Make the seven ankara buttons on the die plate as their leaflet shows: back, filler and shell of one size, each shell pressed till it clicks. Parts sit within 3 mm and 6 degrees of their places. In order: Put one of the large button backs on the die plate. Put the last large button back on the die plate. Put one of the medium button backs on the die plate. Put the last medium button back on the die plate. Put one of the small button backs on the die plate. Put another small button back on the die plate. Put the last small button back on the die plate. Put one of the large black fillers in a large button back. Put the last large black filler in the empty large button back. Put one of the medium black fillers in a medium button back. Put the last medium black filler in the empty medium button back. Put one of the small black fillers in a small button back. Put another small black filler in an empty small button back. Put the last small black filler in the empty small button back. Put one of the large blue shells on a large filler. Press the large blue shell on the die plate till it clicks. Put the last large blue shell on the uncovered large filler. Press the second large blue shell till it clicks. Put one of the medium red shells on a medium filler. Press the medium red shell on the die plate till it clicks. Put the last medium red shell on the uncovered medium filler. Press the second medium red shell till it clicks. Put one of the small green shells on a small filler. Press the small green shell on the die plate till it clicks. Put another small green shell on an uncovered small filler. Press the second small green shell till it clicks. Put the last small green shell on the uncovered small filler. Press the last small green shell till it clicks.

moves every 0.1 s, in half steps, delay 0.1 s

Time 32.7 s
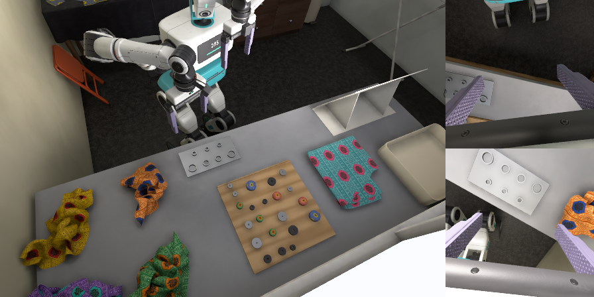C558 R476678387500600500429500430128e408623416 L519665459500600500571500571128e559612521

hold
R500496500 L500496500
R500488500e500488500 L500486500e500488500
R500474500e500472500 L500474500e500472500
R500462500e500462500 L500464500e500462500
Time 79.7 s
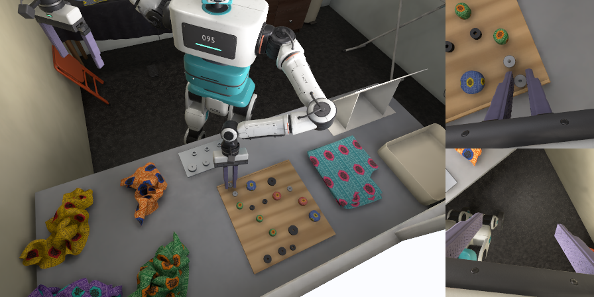C558 R388638416500600500406500534128e384583490 L517731346506591460401500485022e584644372

L489464520500506500500
L479480541500512498500
L468494561500518500500e478494491
L461502577500522500500e470500489
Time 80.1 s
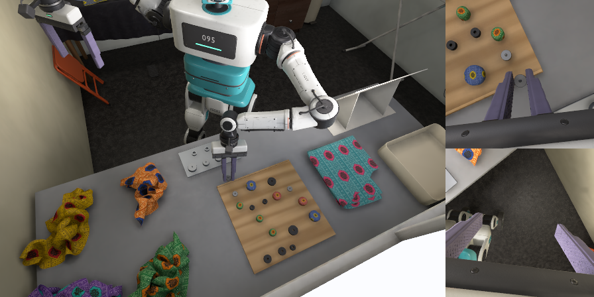C558 R388638416500600500406500534128e384583490 L513726352504591459400500491022e583643372

L457500585500526500500
L457500589500528500500
L457500589502526500500
L457500589502526500500
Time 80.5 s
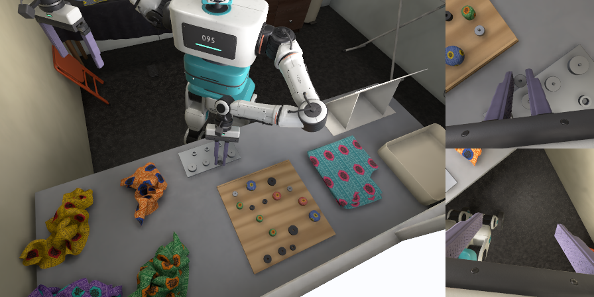C558 R388638416500600500406500534128e385584490 L504726371495591459401500511022e575644369

L457502589500526500500
L459504583500524500500e428520498
L464508573502522500500e432516502
L472512557502518500500
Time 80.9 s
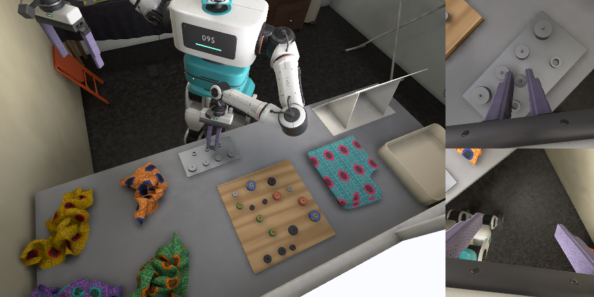C558 R388638416500600500406500534128e385584490 L494727391487591461405500531022e558650368

L483512537500510500500
L491508518500506500500
hold
hold
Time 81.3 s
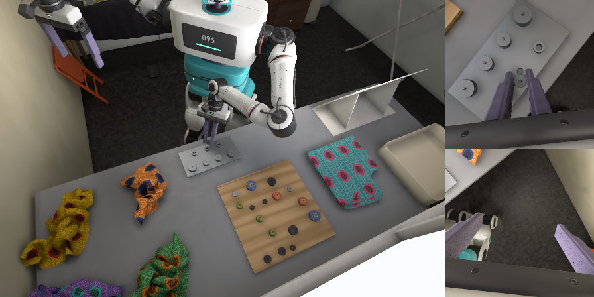C558 R388638416500600500406500534128e385584490 L492728396485591462407500537022e553652369

L500500500
L498500498
L495502484
L489504472
L491516478
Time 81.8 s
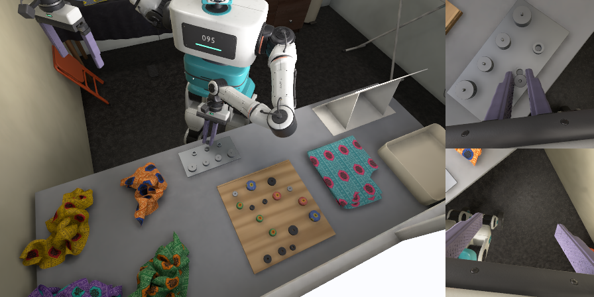C558 R388638416500600500406500534128e385584490 L491729394485591462407500536022e554651369

L496526490
L500526498
L500518498
L500514500
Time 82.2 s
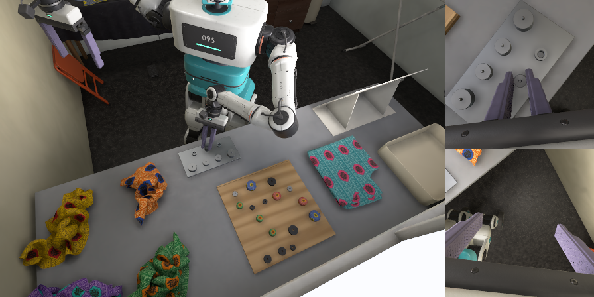C558 R388638416500600500406500534128e385584490 L490733391485591462407500536022e555654369

L500510500
L500506500
hold
hold
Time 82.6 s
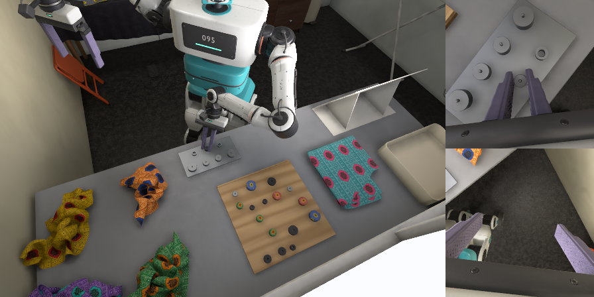C558 R388638416500600500406500534128e385584490 L490735391485591462407500536022e555655369

L500504500500500500510
hold
hold
hold
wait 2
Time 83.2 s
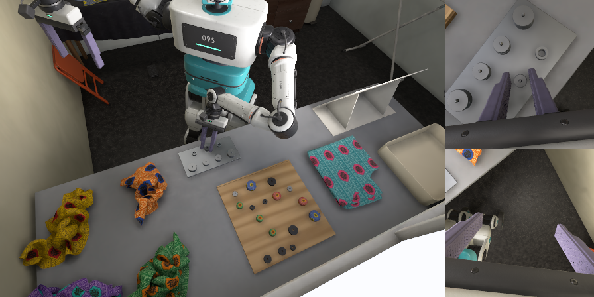C558 R388638416500600500406500534128e385584490 L490736391485591462407500536032e555655369

L500488500
L500470500e498476494
L502456496
L506448488
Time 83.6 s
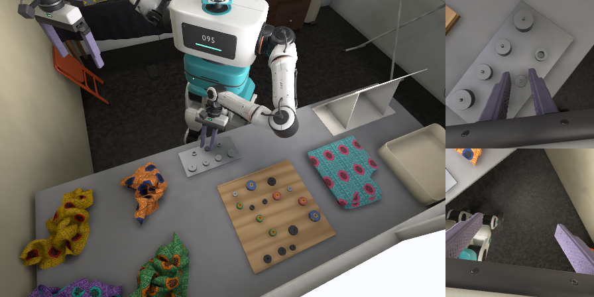C558 R388637416500600500406500534128e385584490 L490731391485591462407500537032e555653369

L515456472500498500503
L528478453
L536496435500498500500
L543502423
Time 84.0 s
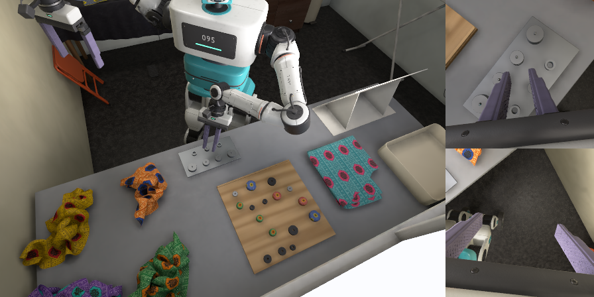C558 R388638416500600500406500534128e384584490 L495724382485591462406500535032e567645368

L545502419500498500500
L547500420500496500500e577472517
L547500420e567474520
L545498417500498500500e559480522
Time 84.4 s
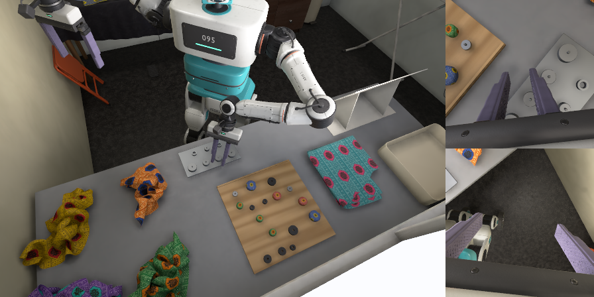C558 R388638416500600500406500534128e384584490 L504724366486591462406500534035e580641370

L545500419e553482522
L545500419500498500500
L545502421
L540512429498498500500
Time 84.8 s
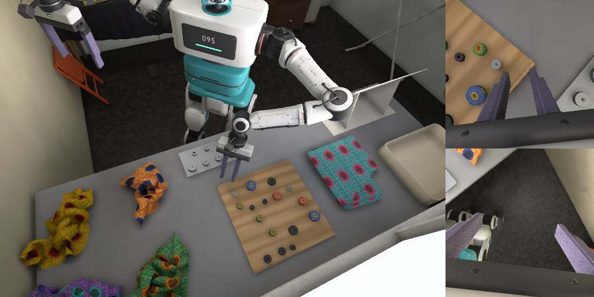C558 R388638416500600500406500534128e385584490 L514724348487592462405500533035e593637375

L534522441
L525530459500498500500
L515526476
L506514490
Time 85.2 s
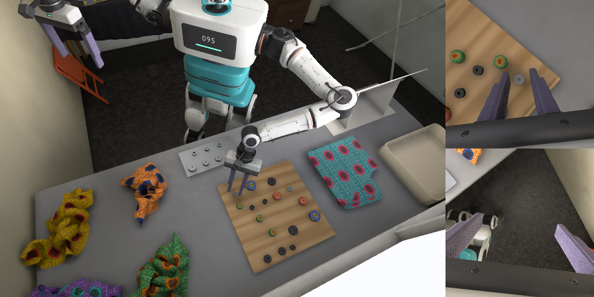C558 R388638416500600500406500534128e385584490 L521730337487592462405500531035e597638378

hold
hold
hold
L498512502
L498526502
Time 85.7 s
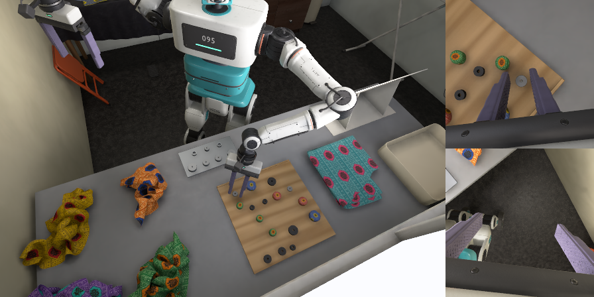C558 R388638416500600500406500534128e385584490 L521730337487591461405500531035e597639378

L500524502
L500514500
hold
L500504500
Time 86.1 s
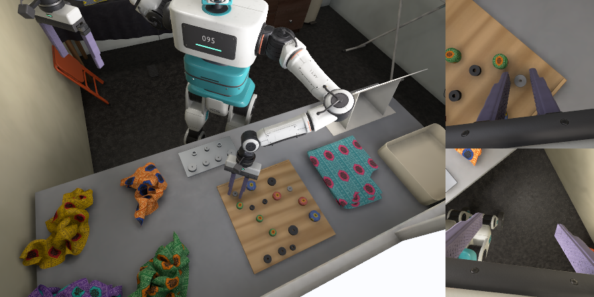C558 R388638416500600500406500534128e385584490 L521735337487591462405500531035e596641377

L500502500500500500481
L500500500
hold
hold
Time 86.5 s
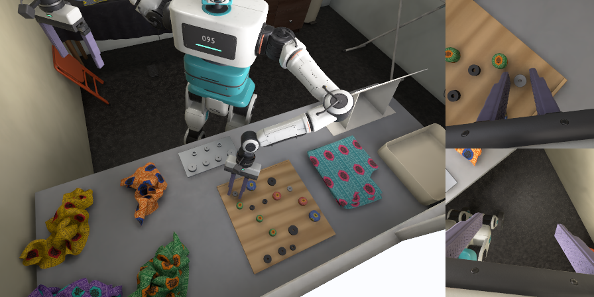C558 R388638416500600500406500534128e385584490 L521735337487591462405500531031e596641377

hold
hold
L500496500500500500492
L500478500e500486500
L498460502e502474500
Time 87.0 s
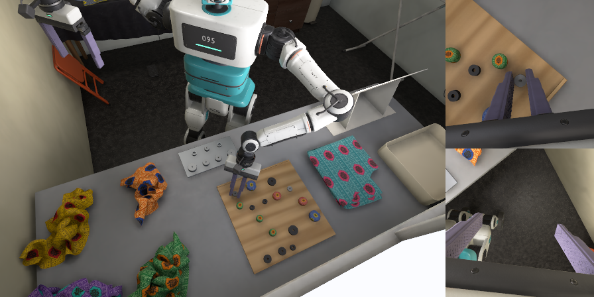C558 R388638416500600500406500534128e385584490 L521735337487591462405500531022e596641377

L494458508e502478500
L487468518
L471482535
L454494555
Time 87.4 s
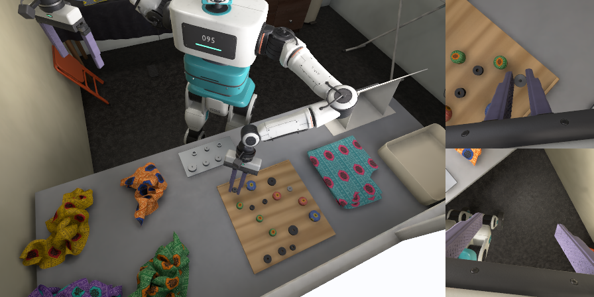C558 R388638416500600500406500534128e385584490 L519726340487591461405500531022e596637377

L444500568500502498500
L437500576
L435500578500502500500e433508472
L435502578500504502500
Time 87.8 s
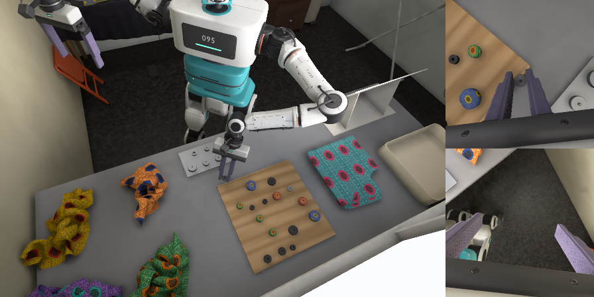C558 R388638416500600500406500534128e385584490 L506726355487591462405500532022e583639371

L435500578
L435500580502502500500
L435500578
L437502578500502500500e402518495
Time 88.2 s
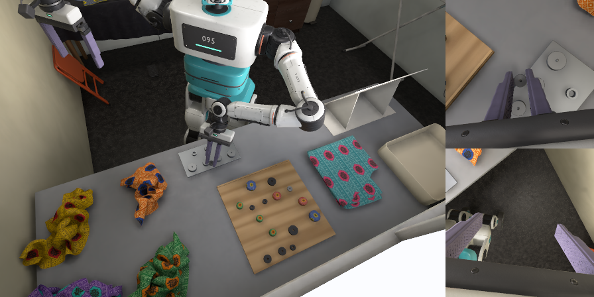C558 R388637416500600500406500534128e385584490 L492726372486591462406500534022e565644368

L442504572500504500500
L448508564
L460510549
L473512533
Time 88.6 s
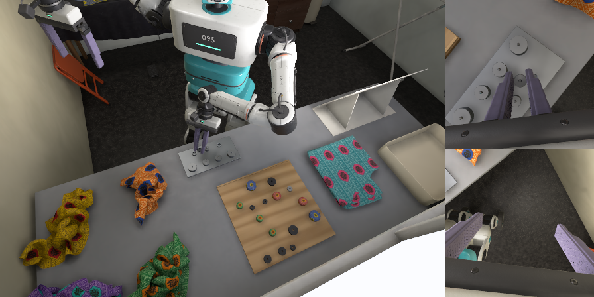C558 R388638416500600500406500534128e384583490 L480727387486592462407500536022e547649369

L487508516
hold
L500500500
hold
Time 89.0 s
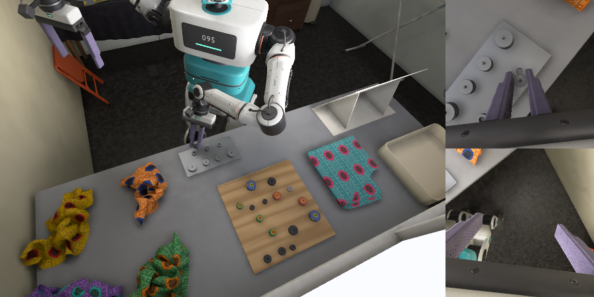C558 R388638416500600500406500534128e384583490 L477728390486591462407500536022e544650369

L498500498
L495502484
L491506472
L493516478
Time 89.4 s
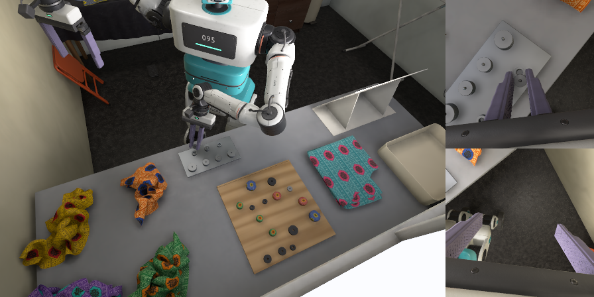C558 R388638416500600500406500534128e384583490 L477729389486591462407500536022e544650369

L496524490
L498524498
L498520500
L500514500
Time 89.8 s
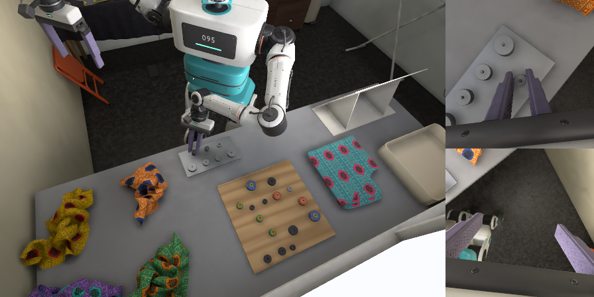C558 R388638416500600500406500534128e384583490 L476733385486592462407500536022e545652370

L500510500
L500506500
hold
hold
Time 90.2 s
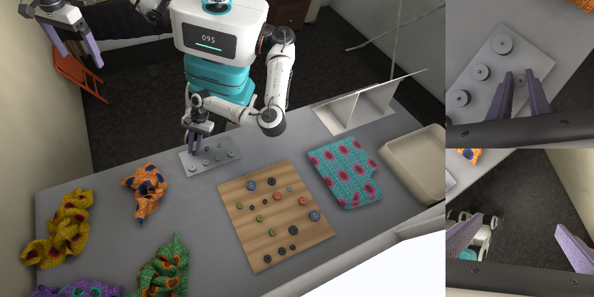C558 R388637416500600500406500534128e384583490 L476735385486591462407500536022e545653370

L500504500500500500510
hold
hold
hold
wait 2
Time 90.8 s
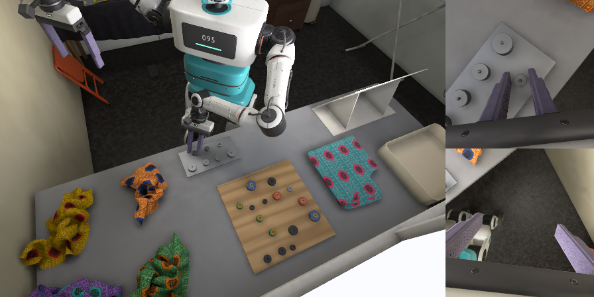C558 R388638416500600500406500534128e384584490 L476735385486591462407500536032e545654370

L500488500
L500470500e500478494
L506456498e504468492
L514448494
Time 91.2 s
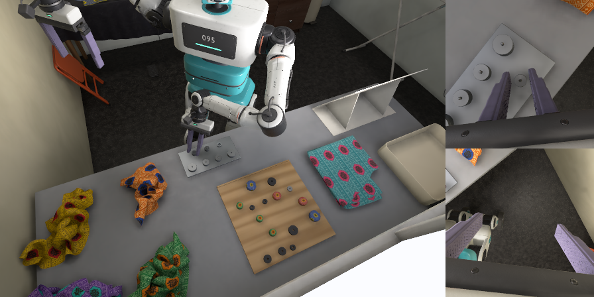C558 R388638416500600500406500534128e385584490 L476731385485591462407500536032e545650369

L530456487500498500503
L555480478500494500500
L575496468500492500500
L587500463500490500500e596484499
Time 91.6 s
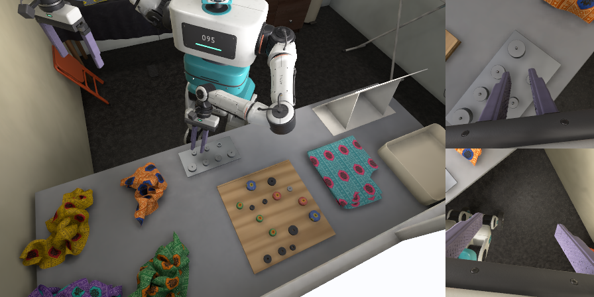C558 R388638416500600500406500534128e384584490 L485724382486591462406500533032e558646367

L591500461500490500500e600480507
L593502463500490498500e602484515
L593502463500490498500e607484524
L593500461500490500500e607484536
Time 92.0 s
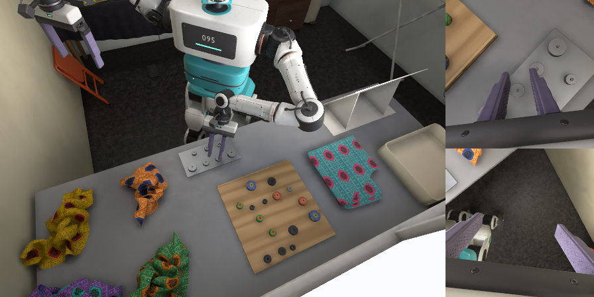C558 R388637416500600500406500534128e384583490 L502724375489591461404500527035e575643369

L593500461500490500500e609480544
L593500461500492498500
L593500461500490498500
L593500461500490500500
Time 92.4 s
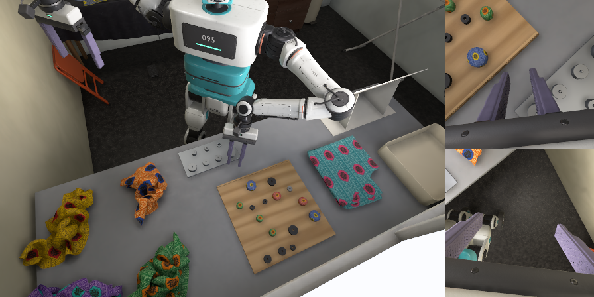C558 R388638416500600500406500534128e384584490 L523724366491591460402500521035e599639379

L595502463500490500500
L595500463500490498500
L593500461500490498500
L593500459498490500500
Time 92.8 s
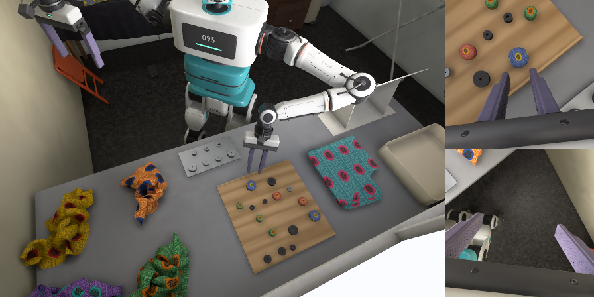C558 R388638416500600500406500534128e384584490 L546724357495592460401500512035e620637400

L593500461498490500500
L593500463500490498500
L589504463500492498500
L583512467500492500500
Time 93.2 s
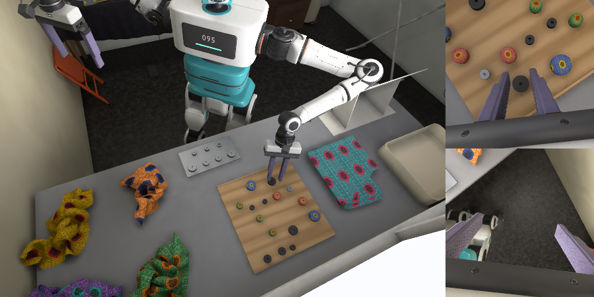C558 R388638416500600500406500534128e384584490 L564724350497591460400500506035e627636411

L569520472500492500500
L549528480
L528526489500496500500
L512514494
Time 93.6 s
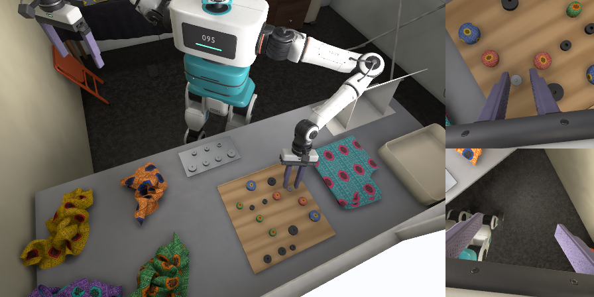C558 R388638416500600500406500534128e384584490 L580729343499592460400500501035e630636417

hold
hold
hold
hold
L500514502
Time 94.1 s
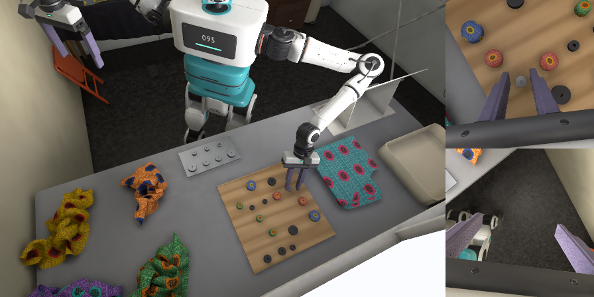C558 R388638416500600500406500534128e384584490 L580730343500592460400500500035e629636417

L500526504
L500526502
L498516500
hold
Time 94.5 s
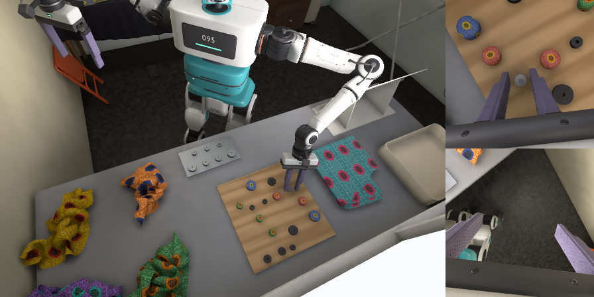C558 R388638416500600500406500534128e385584490 L580735343500592460400500500035e629636415

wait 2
L502500500500500500481
hold
L500500500
hold
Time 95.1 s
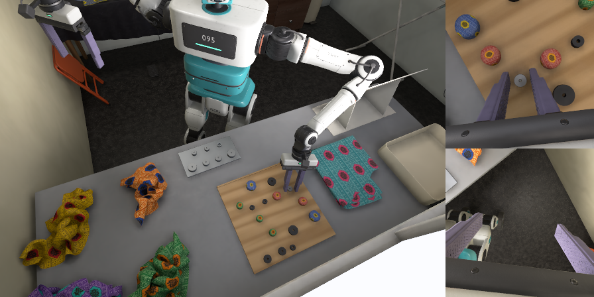C558 R388638416500600500406500534128e385584490 L580735343500592460400500500022e629636415

hold
hold
L500488500500500500493
L500468500
L496458502
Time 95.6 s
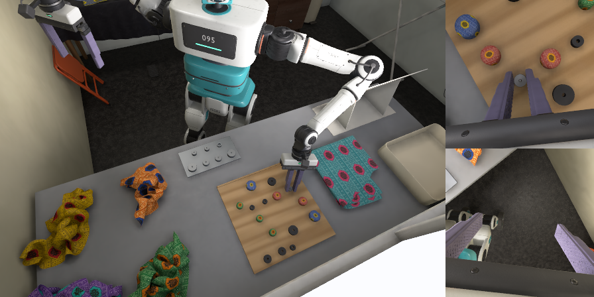C558 R388638416500600500406500534128e385584490 L580734343500592460400500500022e629636415

L486460506
L470472511
L445488520500502498500
L425498528
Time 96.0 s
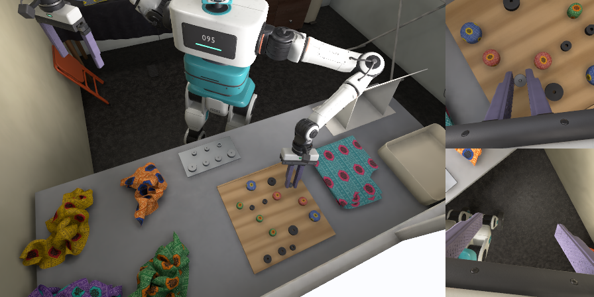C558 R388638416500600500406500534128e384584490 L577726345500592460400500500022e630636417

L415502533
Re500500500 L411502539500502502500e466498435
L411500543
L413498543500502500500
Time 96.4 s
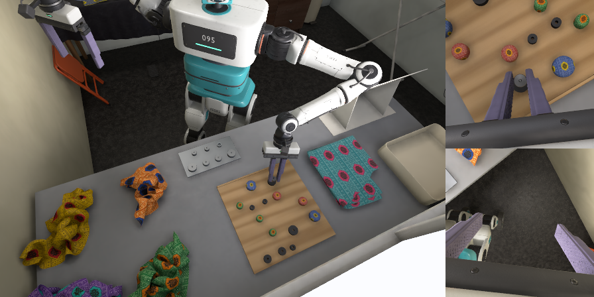C558 R388638416500600500406500534128e385583490 L557726353499591459400500502022e622636401

L412502549
L414500549
L416500553502502500500
L418500555e412518431
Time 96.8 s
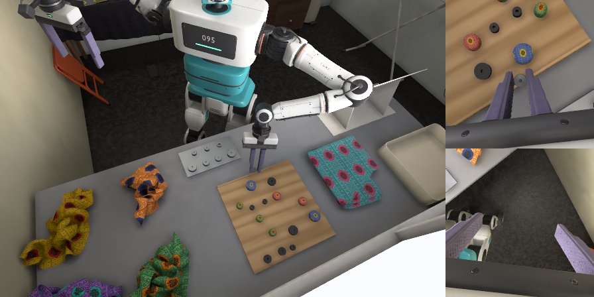C558 R388638416500600500406500534128e385583490 L538726363499591459400500502022e606639385

L422500559500502502500e404520439
L426502564e398524447
L430502568500502500500e391530454
L434500574e385536464
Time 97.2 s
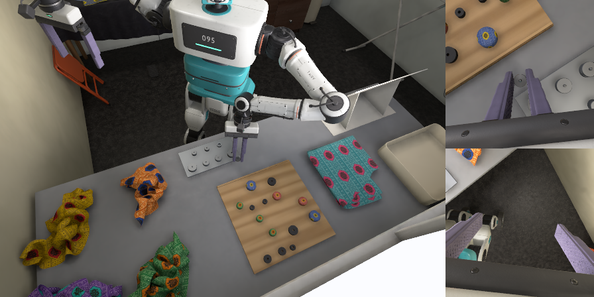C558 R388638416500600500406500534128e385584490 L523726375498591459400500504022e590643375

L439500578502502500500e389538476
L449502578
L459504577500502500500
L472510565e414534505
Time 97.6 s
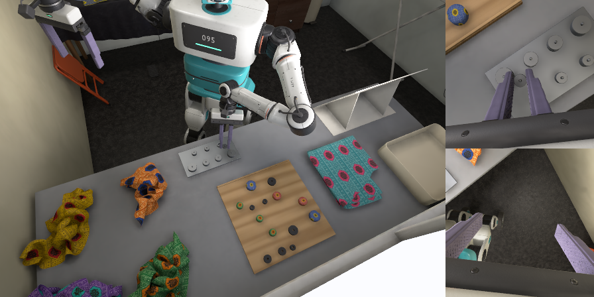C558 R388638416500600500406500534128e385583490 L508726393498592460400500505022e560654369

L482514547e432512504
L491512530e456498501
hold
hold
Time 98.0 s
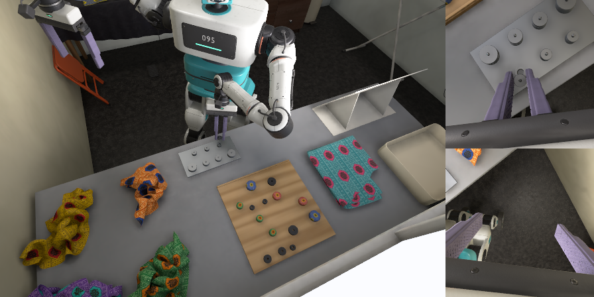C558 R388638416500600500406500534128e385584490 L505728402498591459400500505022e550655370

hold
hold
L499502484
L499504468
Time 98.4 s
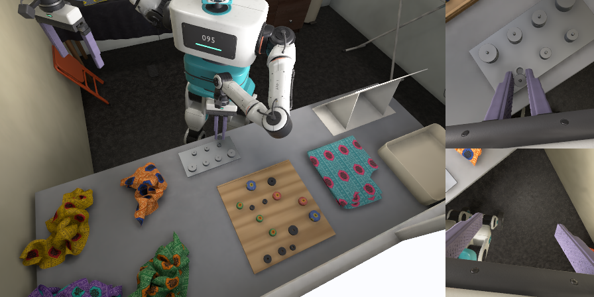C558 R388638416500600500406500534128e385584490 L505729402498592460400500505022e551655370

L499516474
L498526488
L500526498
L500518500
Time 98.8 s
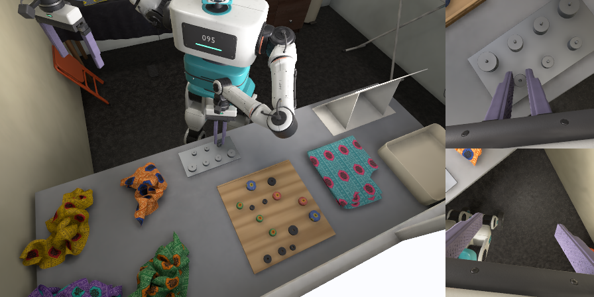C558 R388638416500600500406500534128e384584490 L505733398498591460400500505022e554655370

L500514500
L500512500
hold
hold
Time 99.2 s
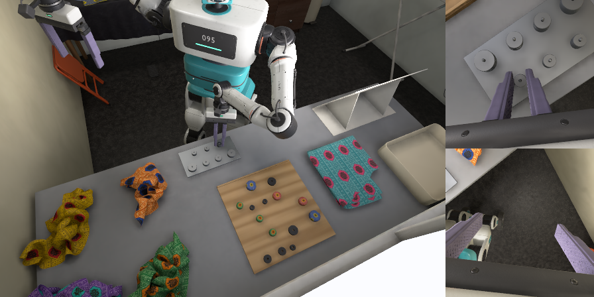C558 R388638416500600500406500534128e384584490 L505735397498591459400500505022e554656370

L500502500500500500510
hold
hold
hold
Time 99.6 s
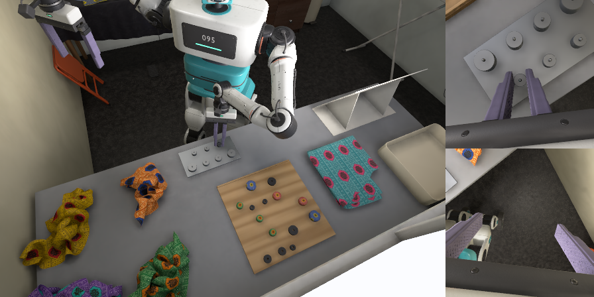C558 R388638416500600500406500534128e384584490 L505735398498591459400500505023e554656370

L500502500
hold
L500490500
L500470500
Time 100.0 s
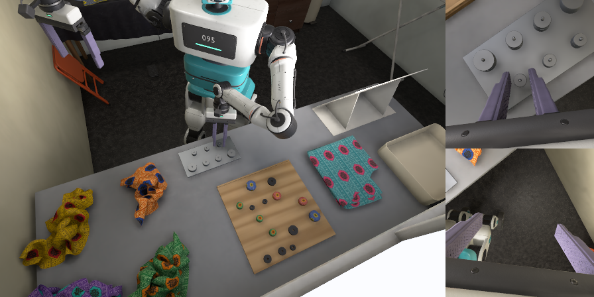C558 R388638416500600500406500534128e385584490 L505735398498591460400500505032e554656370

L500454494e502470492
L499448484e510458488
L497458464502500500517
L498480438504500500500
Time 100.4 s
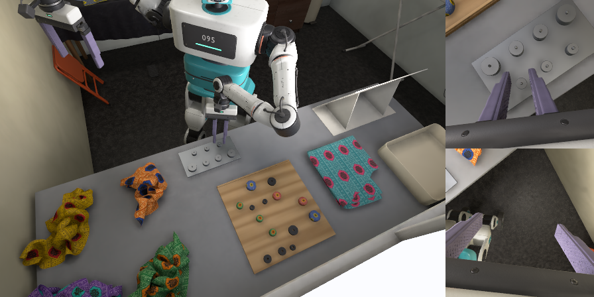C558 R388637416500600500406500534128e384583490 L504726395498592460400500506032e555651368

L507496416506500500500
L519500403506500500500
L537500401506500500500
L555500410506500500500e599464523
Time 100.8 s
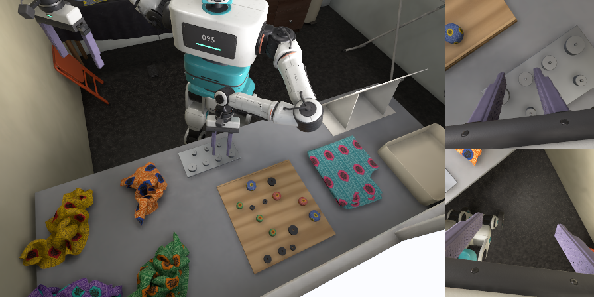C558 R388638416500600500406500534128e384583490 L507724376498593464400500505049e571643368

L571500422506500500500
L582500435506500500500
L594502447506500498500
L599502457504500498500
